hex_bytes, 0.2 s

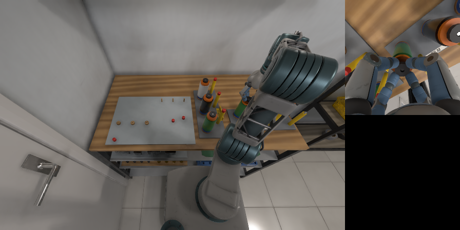R 394 521 471, 0 100 0, 16 0 -99, 26, tips 0 -23 157, 22 0 157, 0 22 158, -23 0 157. Base. Head 2 55. Camera 687, 0 82 57, 100 0 0

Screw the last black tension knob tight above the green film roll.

8008008008008027DDD4580078B82789B8008418008B584D765800840800800800800800
